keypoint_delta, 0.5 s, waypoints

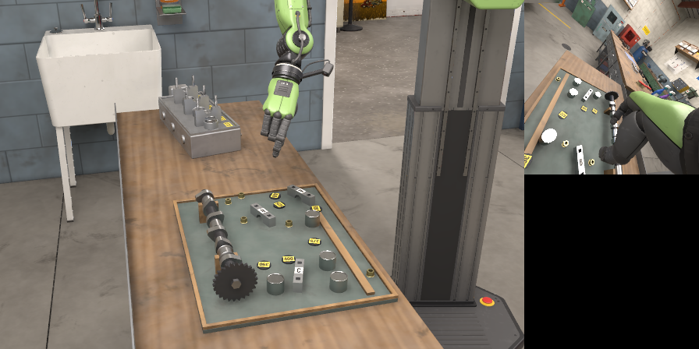R 28 508 1208, -18 98 -3, -17 -6 -98, 29, tips 15 16 124, 15 77 125, 7 44 74, -10 41 66. Base. Camera 1562, -1 43 90, 100 1 0

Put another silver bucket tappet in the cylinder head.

R604473497437484475466484484t500500500i500500500m500500499r500500500
